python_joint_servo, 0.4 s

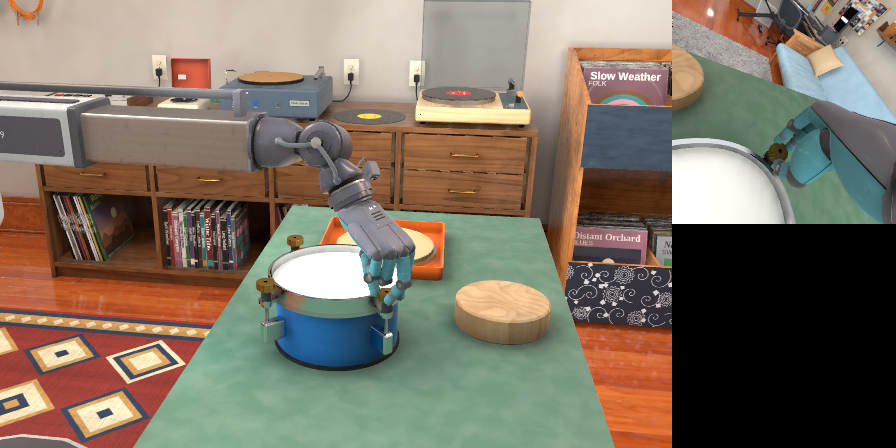R joints 30 91 256 -18 -59 33, 757 -455 139, 0 1 -100, 53 -85 -1, 16, tips 10 29 121, 24 61 122, 4 59 122, -8 28 66, -17 31 57. Torso joints 609. Base. Camera 449 -1343 592, 24 91 -35, 97 -25 0
arm.servo_j([0.528, 1.582, 0.256, -0.322, -1.024, 0.572])
arm.gripper.move(0.016)
arm.move_thumb(0.010, 0.029, 0.121)
arm.move_index(0.024, 0.061, 0.122)
arm.move_middle(0.004, 0.059, 0.122)
arm.move_ring(-0.008, 0.028, 0.066)
arm.move_little(-0.017, 0.031, 0.057)
torso.move(0.609)
base.move(0.000, 0.000, 0.000)

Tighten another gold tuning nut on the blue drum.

arm.servo_j([0.506, 1.582, 0.264, -0.425, -1.098, 0.784])
arm.gripper.move(0.000)
arm.move_thumb(0.022, 0.063, 0.105)
arm.move_index(0.021, 0.043, 0.116)
arm.move_middle(0.005, 0.044, 0.116)
arm.move_ring(-0.008, 0.029, 0.063)
arm.move_little(-0.016, 0.031, 0.058)
